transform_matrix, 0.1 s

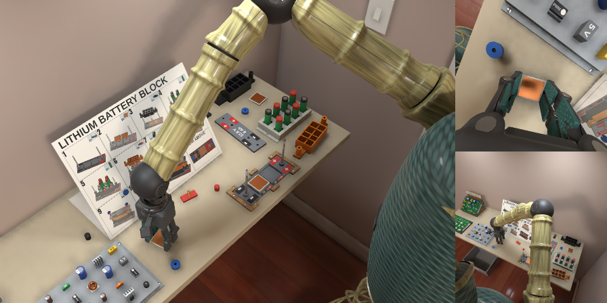R 685 136 871, 0 0 -100, 100 -5 0, 45. Camera 238 683 1964, 28 -60 -75, -91 -42 0
matrix: 0.052 0.999 -0.003 0.685 0.999 -0.052 -0.002 0.136 -0.002 -0.003 -1.000 0.871; gripper: 0.045

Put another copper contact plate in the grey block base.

matrix: 0.052 0.999 -0.002 0.685 0.999 -0.052 -0.002 0.135 -0.002 -0.002 -1.000 0.877; gripper: 0.034
